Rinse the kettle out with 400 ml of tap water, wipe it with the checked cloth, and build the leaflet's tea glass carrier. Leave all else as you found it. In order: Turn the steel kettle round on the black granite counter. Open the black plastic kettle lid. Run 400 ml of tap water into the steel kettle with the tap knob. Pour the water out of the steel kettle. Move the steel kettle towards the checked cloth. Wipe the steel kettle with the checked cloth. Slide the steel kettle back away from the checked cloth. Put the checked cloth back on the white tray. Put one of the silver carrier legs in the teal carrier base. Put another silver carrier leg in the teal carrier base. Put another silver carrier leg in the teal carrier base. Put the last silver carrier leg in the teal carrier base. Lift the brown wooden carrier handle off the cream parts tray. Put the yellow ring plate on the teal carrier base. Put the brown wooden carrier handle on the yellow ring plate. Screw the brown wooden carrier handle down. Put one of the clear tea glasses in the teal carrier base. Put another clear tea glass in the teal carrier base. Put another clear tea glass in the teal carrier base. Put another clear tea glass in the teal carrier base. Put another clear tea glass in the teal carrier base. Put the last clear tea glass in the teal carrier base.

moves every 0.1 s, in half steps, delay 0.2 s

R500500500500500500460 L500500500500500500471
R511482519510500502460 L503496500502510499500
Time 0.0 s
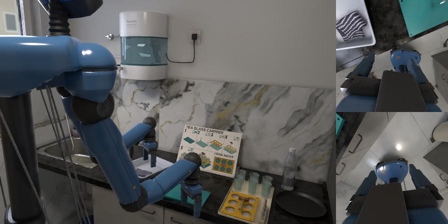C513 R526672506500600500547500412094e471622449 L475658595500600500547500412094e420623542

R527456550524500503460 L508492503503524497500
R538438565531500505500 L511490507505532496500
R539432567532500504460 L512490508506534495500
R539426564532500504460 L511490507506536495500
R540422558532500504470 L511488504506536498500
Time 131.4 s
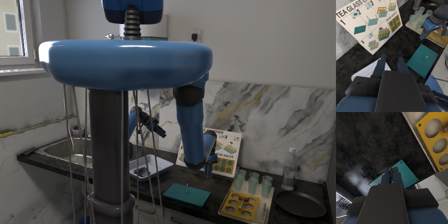C513 R558677601500600500555499416012e532620525 L496631641574565516509514401035e430625562

R399498526
R396500523
R400508522
R409520523
R427546523
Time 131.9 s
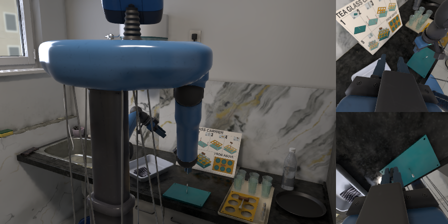C513 R529677609500600500555499416012e523619529 L496631641574565516509514401035e430625562

R446566520
R472554511
R493532504
R502514499
hold
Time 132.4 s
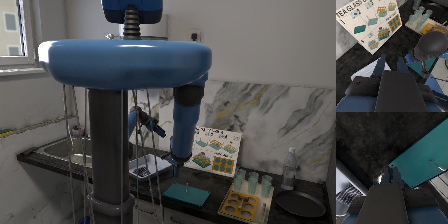C513 R514690614500600499555499416012e517616535 L496631641574565516509513401035e430625562

hold
R500500500
hold
hold
hold
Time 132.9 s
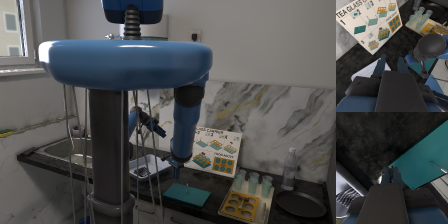C513 R514691613500600500555500416012e517616535 L496631641574565516509514401035e430625562

R499506498
R497514497
R496518498
R497518500
R500516500
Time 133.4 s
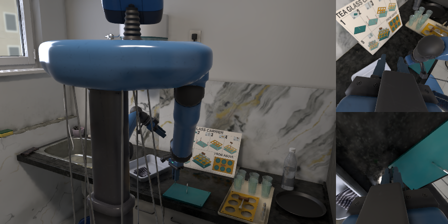C513 R514693613500600500555500416012e517616535 L496631641574565516509514401035e430625562

R500514500
R500514500
hold
hold
R503490500
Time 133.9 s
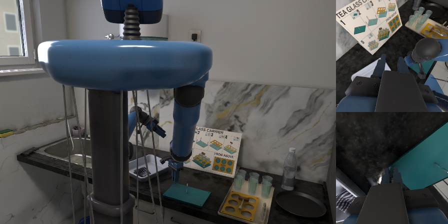C513 R514695613500600500555500416012e517615537 L496630640574565516509514401035e430625562

R504470502
R503472503
hold
hold
hold
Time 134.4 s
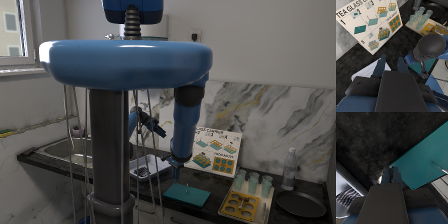C513 R514691614500600500555500416012e517616535 L496631641574565516509513401035e430625562

hold
hold
hold
R500508497
R499516496
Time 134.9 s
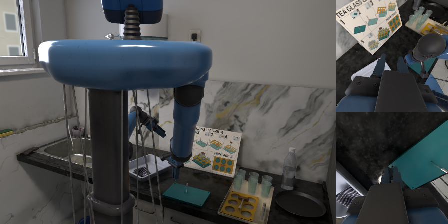C513 R514691614500600500555500416012e517616535 L496631641574565516509513401035e430625562

R499518496
R499516498
R500518500
R500516500
R500516500
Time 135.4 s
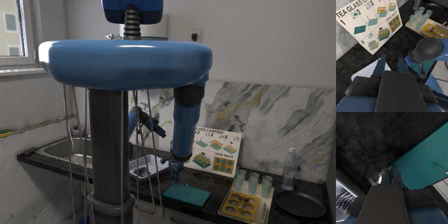C513 R514695613500600500555500416012e517616536 L496631641574565516509514401035e430625562

hold
hold
hold
R501502502500500500512
R501500502
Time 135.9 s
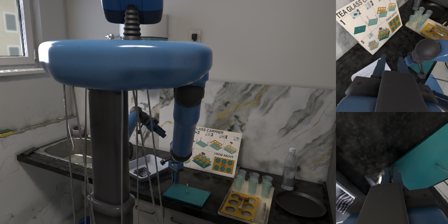C513 R514696613500600500555500416012e517615537 L496631641574565516509514401035e430625562

hold
hold
hold
hold
hold
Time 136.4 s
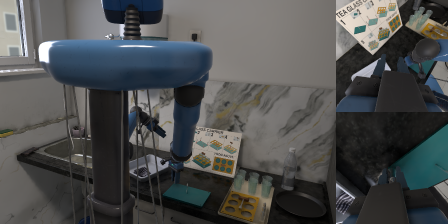C513 R514697613500600499555500416024e517615537 L496631641574565516509513401035e430625562

hold
hold
R500454500
R505416503
R537438521
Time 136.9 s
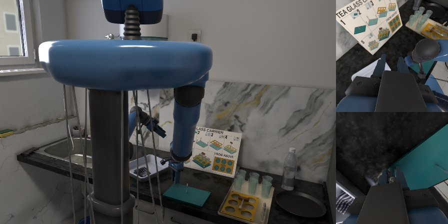C513 R514695613500600499555499416024e517615537 L496631641574565516509514401035e430625562

R569478538500500500500
R580488544
R577484534
R572480498
R568480460
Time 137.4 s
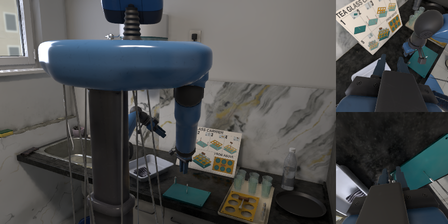C513 R528683621500600500555500416024e522612541 L496631641574565516509514401035e430625562

R571486439
R575494433
R575500433
R576502435
R578502438
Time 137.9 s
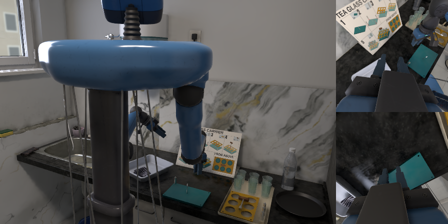C513 R549680608499600500555501416024e529617533 L496631641574565516509514401035e430625562

R577502436
R574502436
R576500435
R576500435
R577500436
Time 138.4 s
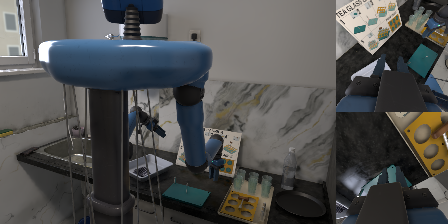C513 R570681591499600500555501416024e533622520 L496631641574565516509513401035e430625562

R577502436
R577502436
R576500438
R576500435
R576500435
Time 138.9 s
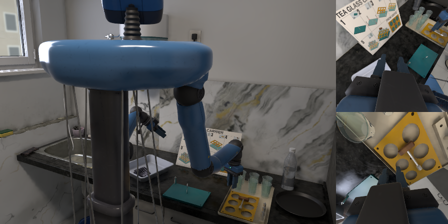C513 R594681571499600500555501416024e539623512 L496631641574565516509513401035e430625562

R577500436
R577500436
R577500436
R576500438
R570500440
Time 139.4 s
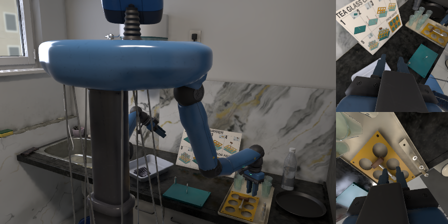C513 R613681554499600500555501416024e546622510 L496631641574565516509514401035e430625562

R542500464
R514498488
hold
hold
hold
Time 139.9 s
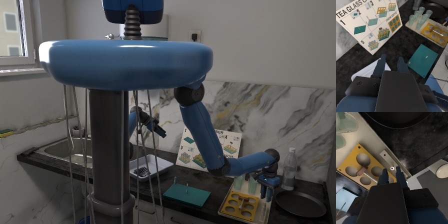C513 R625681544499600500555501416024e554619508 L496631641574565516509514401035e430625562

hold
hold
R499524498
R496548498
R496558498
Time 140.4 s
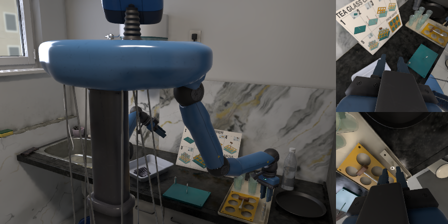C513 R625682544500600500555500416024e554619508 L496631641574565516509514401035e430625562

R499554498
R500534500
hold
hold
R499498498500500500476
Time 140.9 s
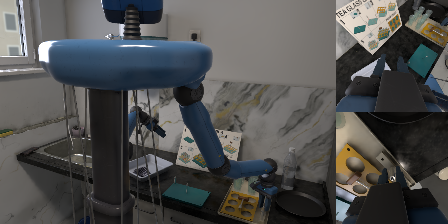C513 R625694544500600500555500416024e555618509 L496631641574565516509513401035e430625562

hold
hold
hold
hold
hold
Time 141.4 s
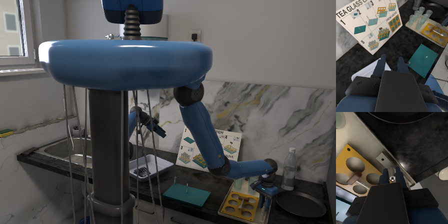C513 R624694544500600500555500416014e555618509 L496631641574565516509514401035e430625562

hold
hold
R500490500
R500476500
R500456500
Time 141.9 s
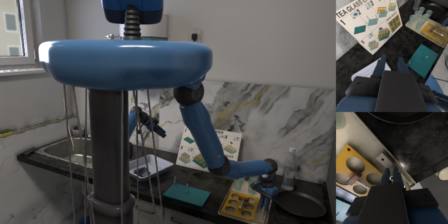C513 R624694544500600500555500416012e555618509 L496631641574565516509514401035e430625562

R496438501
R471434509
R441442517
R417464523
R403486528
